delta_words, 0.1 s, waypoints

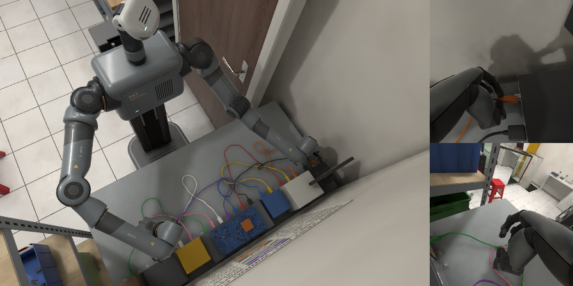R -188 1216 53, -8 97 -24, -83 6 55, 10, tips 17 28 107, 26 65 109, 6 44 75, -13 40 66. L 572 1307 422, 7 93 -36, -61 -25 -76, 0, tips 16 -39 106, 24 -52 108, 6 -44 64, -13 -42 57. Base. Camera 1342, 7 93 36, 100 -7 0

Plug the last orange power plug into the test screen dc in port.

R down 1 near 1 tipaway 0t500500500i500500500m500500499r500501500 L right 3 up 1 near 13 tipnear 1 cw 1 open 1t504484491i498517487m500499500r500499499 B500500501
